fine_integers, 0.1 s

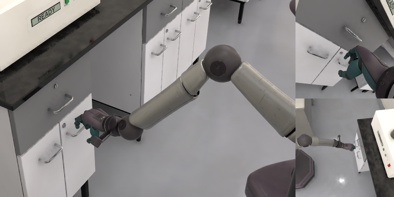R 543 556 567, 39 27 -88, 75 46 47, 29, tips 15 16 124, 15 78 125, 6 44 74, -10 40 66, -22 39 60. Camera -692 724 1650, 76 -24 -60, -28 -96 3
54345,55649,56740,13904,24934,6376,2943,1471,1620,12429,1506,7753,12549,599,4374,7403,-965,3995,6615,-2153,3898,5963

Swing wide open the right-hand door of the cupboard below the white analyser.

56854,56550,54694,13981,22668,8168,2975,1468,1578,12479,1501,7764,12550,598,4364,7400,-970,3994,6623,-2054,3899,5884
